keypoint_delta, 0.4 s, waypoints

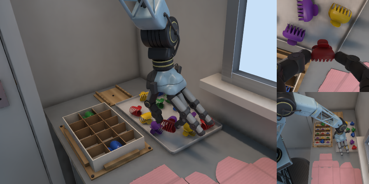R 61 434 641, 5 100 -4, 80 -7 -60, 43, tips 0 -34 176, 30 122 160, 0 33 178, -30 122 160. Base. Camera 527, -4 46 89, 100 8 0

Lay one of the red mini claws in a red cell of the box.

R432490544497501466513501555t500501500i500500500m500498500r500500500 B500500500
